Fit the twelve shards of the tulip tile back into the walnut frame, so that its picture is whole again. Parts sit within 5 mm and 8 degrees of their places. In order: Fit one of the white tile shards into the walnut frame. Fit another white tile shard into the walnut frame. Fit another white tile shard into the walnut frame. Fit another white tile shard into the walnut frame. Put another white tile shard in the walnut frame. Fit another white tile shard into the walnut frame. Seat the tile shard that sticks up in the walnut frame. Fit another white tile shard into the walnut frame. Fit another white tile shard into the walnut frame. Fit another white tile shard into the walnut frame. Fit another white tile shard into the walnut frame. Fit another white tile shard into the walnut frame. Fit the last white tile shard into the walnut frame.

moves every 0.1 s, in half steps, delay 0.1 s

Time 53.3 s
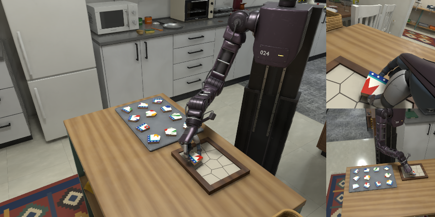C530 R526657432529587461419500441025t512513605i512564606m505538552r491536547l482535542e556627527

R498504504
hold
R498502504
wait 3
R501516503
R503526503498500499500
R503528503
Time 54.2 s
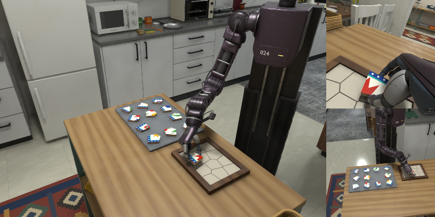C530 R527658432529587461419500441025t512513605i512564606m505538552r491536547l482535542e557627527

R499520502
hold
hold
hold
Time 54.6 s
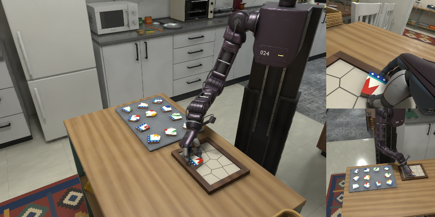C530 R527661432529587460419500441025t512513605i512564606m505538552r491536547l482535542e557627528

R497504501501500498500
R496504498t500508499i501492499
Rt500503500i500497500
R497502501t500499500i500501500
R497502501t500497500i500504500
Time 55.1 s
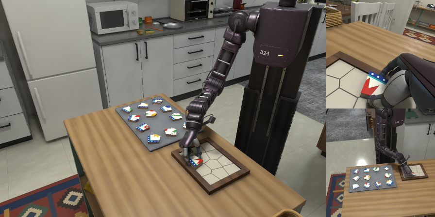C530 R527661432529587460419500441026t512512605i512564606m505538552r491536547l482535542e557627527

R497500501t500495500i500505500
Ri500505500m500499504r500499503l500499503
R497496501t500498500m500498506
R496482505i500501500m500499507r500499506l501498505
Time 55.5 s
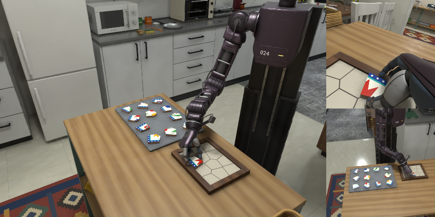C530 R527660432529587460419500441033t512508605i512570606m505537556r491535549l481534544e557627527

R489466511500498500500t501497500i501504500m500500505r500499503l500499502
R468470537502490501500m500500504r500500502l501498503
R441482565505482504500i500503500m500500503r500500502l501499502
R422494591507476505500
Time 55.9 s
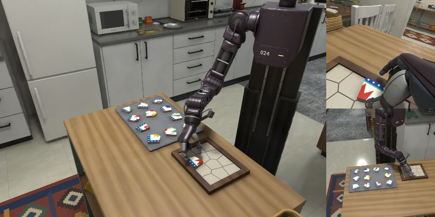C530 R521655438531588463423500436037t513505605i513574606m505536561r491534552l482532548e550625533

R415496603507474505500l500500501
R416500611505474504500r500500502l500500501
R422502613504476506500
R427502617504478506500l500501501
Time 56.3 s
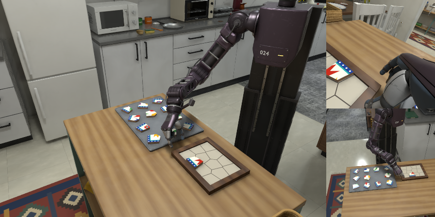C530 R507654457532590471434500425038t513505605i512574606m505536562r491534554l482532549e536614550

R431502621504478506500
R439504624505478504500
R444506628505478504500e492454562
R452506629504480506500
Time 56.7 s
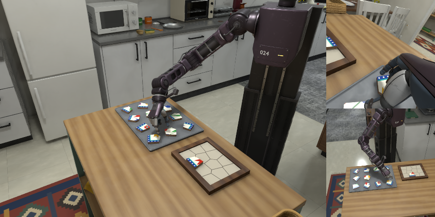C530 R494653482532592479445500416038t513505605i512574606m505536562r491534555l482533550e531603564

R457508632504480506500
R463508634504480506500
R468510636504478506500
R477510635504478506500
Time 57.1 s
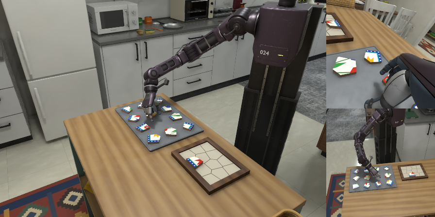C530 R486654512531594485459499409038t513505605i512574606m505536562r491534555l482533550e533598573

R484512636506478507500
R491514639505478509500
R498516637503476508500e522472541
R505518632504476506500e513458542
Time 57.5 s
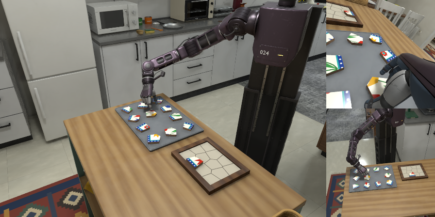C530 R485655536527596490471499404038t513505605i512574606m505536562r491534555l482533550e535594579

R507518620504478506500e505452541
R507522594504482506500e504460532
R503522566503486503500e504474521
R498518536e508484516
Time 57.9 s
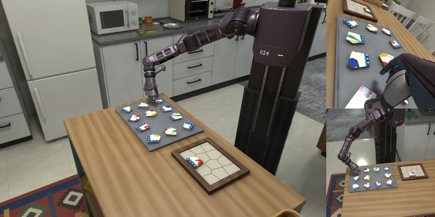C530 R487657557524597495484499401038t513505605i512574606m505536562r491534555l482533550e533588582

Re512488518
hold
hold
R492510503
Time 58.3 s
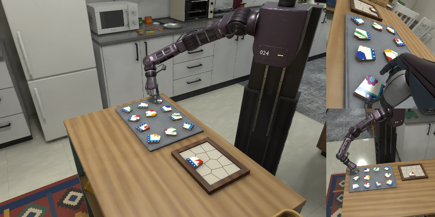C530 R488658560524597496486500401038t513505605i512574606m505536562r491534555l482533550e533588582

R490518503
R490532503502498501500
R489540500
R488536502
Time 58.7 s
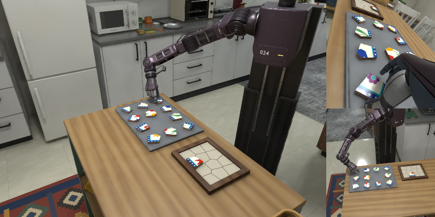C530 R488661560523597497487501401038t513505605i512574606m505536562r491534555l482533550e532590579

R490526503t500511500i500490500
hold
R490512504t500510500i500490500
Rt500498500i500494500
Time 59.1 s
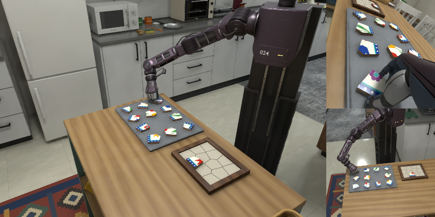C530 R488664560523597497487501401026t513513605i512566606m505536562r491534555l482533550e532591578

Rt500502499i501495499m500500499
Rt500507499i501491498m500500497r500500497l501500498
R490500503t500510499
R490484503t501512499i501491499m500500497
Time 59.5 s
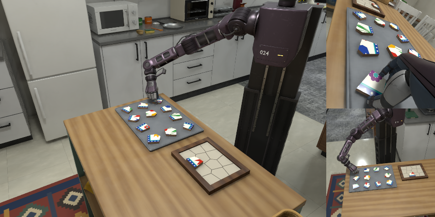C530 R488663559523597497487501401026t513511605i513563605m505536560r491534553l482533549e532591578

R494472483500506500500m500500497r500500498l501500498
R500472448498516499500r500500498
R506478412498526499500i501490498m500500497r500500498l500500498e539466553
R510486385498532499500
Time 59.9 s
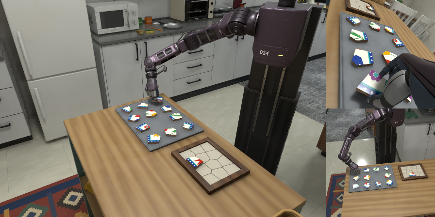C530 R489656547523597495475501403025t513513605i513564605m505536556r492534551l482533546e536586585

R516492370498534499500m500500497r500500498l500500498
R520496366498534499500
R522500371500532500500e470450501
R527502381500530500500m500501499r500501498l500501498e454452486
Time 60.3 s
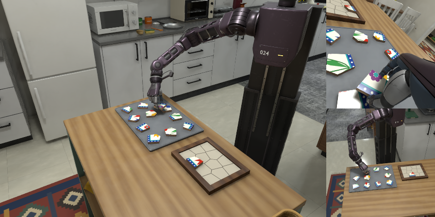C530 R493655524521597491456501410025t513512605i513564605m505536554r492534549l482533545e535581587

R534504389498526499500e469484481
R540502391496524500500e493528480
R543500394496522500500e521572476
R550500393498524499500
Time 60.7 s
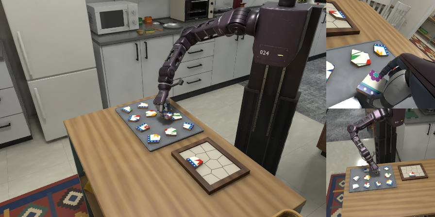C530 R502654502520597487442501418026t513512605i513564605m505537553r492535548l482534543e531585582

R558502390498526499500r500501499l500501500
R567504389499528502500
R575506390499528502500
R585506398500530500500
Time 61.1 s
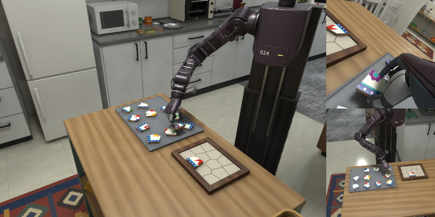C530 R516654480517597483428500431026t513512605i513564605m505537553r492536547l482535543e544610569

R590506405500530500500
R595508416500528500500
R593508426500528500500
R576510447500522500500
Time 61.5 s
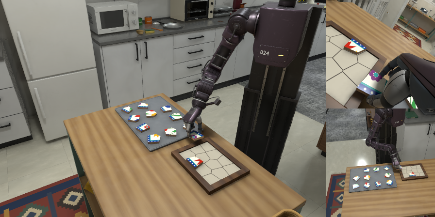C530 R537655460513597479414500449026t513512605i513564605m505537553r492536547l482535543e563626551

R556512462500518500500e565524442
R529512482e533512466
R509510495500504500500e517506479
R499506502
